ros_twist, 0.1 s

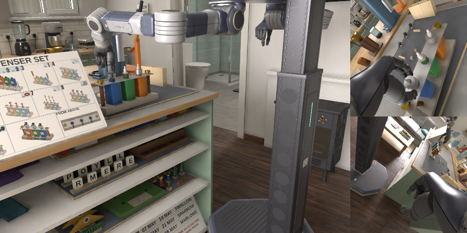R 269 -437 1095, 0 0 -100, -4 100 0, 18, tips 15 24 124, 15 70 126, 7 43 74, -10 40 66, -21 39 59. L 445 484 1040, -1 0 -100, -82 57 1, 34, tips 15 -22 124, 24 -70 125, 6 -71 125, -10 -43 56, -22 -42 51. Base. Camera -574 1143 1247, 67 -67 -32, -71 -70 -3

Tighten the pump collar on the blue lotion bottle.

right_twist: {linear: {x: 0.004, y: -0.003, z: -0.002}, angular: {x: 0.00, y: 0.00, z: 0.00}}
right_gripper: {position: 0.018}
right_thumb: {thumb_x: 0.000, thumb_y: 0.000, thumb_z: 0.000}
right_index: {index_x: 0.000, index_y: 0.000, index_z: 0.000}
right_middle: {middle_x: 0.000, middle_y: 0.000, middle_z: 0.000}
right_ring: {ring_x: 0.000, ring_y: 0.000, ring_z: 0.000}
right_little: {little_x: 0.000, little_y: 0.000, little_z: 0.000}
left_twist: {linear: {x: 0.005, y: -0.003, z: 0.001}, angular: {x: -0.03, y: -0.04, z: 1.55}}
left_gripper: {position: 0.036}
left_thumb: {thumb_x: 0.000, thumb_y: 0.000, thumb_z: 0.000}
left_index: {index_x: 0.000, index_y: 0.000, index_z: 0.000}
left_middle: {middle_x: 0.000, middle_y: 0.000, middle_z: 0.000}
left_ring: {ring_x: 0.000, ring_y: -0.010, ring_z: -0.009}
left_little: {little_x: -0.011, little_y: -0.010, little_z: -0.009}
cmd_vel: {linear: {x: 0.000, y: 0.000}, angular: {z: 0.00}}
